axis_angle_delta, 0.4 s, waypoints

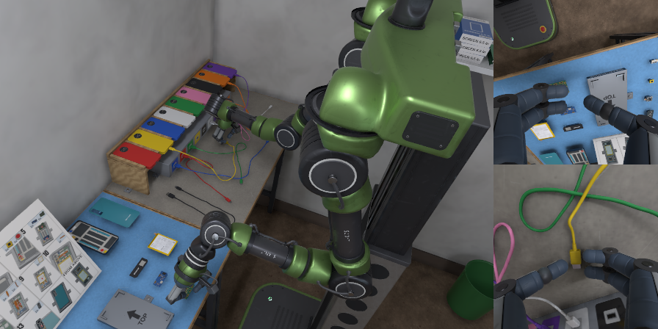R 549 -422 18, 5 -7 -100, 43 90 -4, 18, tips 0 -18 130, 12 17 131, -12 17 130. L 328 331 122, 8 1 -100, 34 94 3, 18, tips 0 18 129, 12 -17 131, -12 -17 131. Base. Camera 76 763 1063, 21 -70 -68, -92 -37 9

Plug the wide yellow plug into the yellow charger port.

right position: 0.0 0.1 -1.4; rotation: 0.96 -0.27 0.00 0.7; gripper: 1.8; thumb: 0.0 0.0 0.0; index: 0.0 0.0 0.1; middle: 0.0 0.0 0.1
left position: 0.0 0.0 0.0; rotation: -1.00 0.05 0.00 0.1; gripper: 1.8; thumb: 0.0 0.0 0.0; index: 0.0 0.1 0.0; middle: 0.0 0.0 0.0
base: 0.0 0.0 0.0
